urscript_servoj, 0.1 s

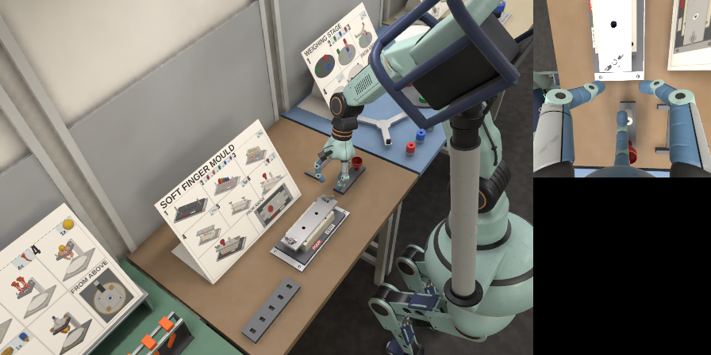R joints 0 7 124 29 44 10, 344 85 102, -4 33 -94, 84 -49 -21, 56, tips 0 -36 146, 31 18 147, -31 18 146. Torso joints 161. Base. Camera -185 866 1146, 50 -47 -73, -77 -63 -12
servoj([-0.0031, 0.1219, 2.1712, 0.5005, 0.7637, 0.1770])
rq_move(154)
set_thumb([0.000, -0.036, 0.146])
set_index([0.031, 0.018, 0.147])
set_middle([-0.031, 0.018, 0.146])
set_torso([0.161])
set_base([0.000, 0.000, 0.0000])

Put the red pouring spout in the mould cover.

servoj([0.1220, 0.1436, 2.1890, 0.6698, 0.8075, 0.1471])
rq_move(155)
set_index([0.031, 0.019, 0.147])
